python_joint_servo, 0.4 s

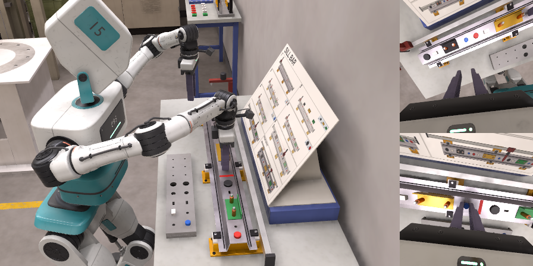R joints 108 -6 -103 56 113 -87 46, 509 62 100, 1 1 -100, 24 -97 0, 17. L joints 130 73 -96 114 -65 114 -134, 336 350 214, 1 0 -100, 0 -100 0, 30. Torso joints 298. Base. Camera 648 -1070 982, -16 82 -55, 98 18 -3
right.servo_j([1.883, -0.106, -1.805, 0.984, 1.976, -1.523, 0.807])
right.gripper.move(0.017)
left.servo_j([2.271, 1.274, -1.677, 1.989, -1.133, 1.987, -2.344])
left.gripper.move(0.030)
torso.move(0.298)
base.move(0.000, 0.000, 0.000)

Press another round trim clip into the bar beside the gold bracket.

right.servo_j([1.891, -0.107, -1.792, 0.979, 1.978, -1.543, 0.806])
right.gripper.move(0.000)
left.servo_j([2.274, 1.274, -1.675, 1.990, -1.131, 1.990, -2.341])
torso.move(0.297)
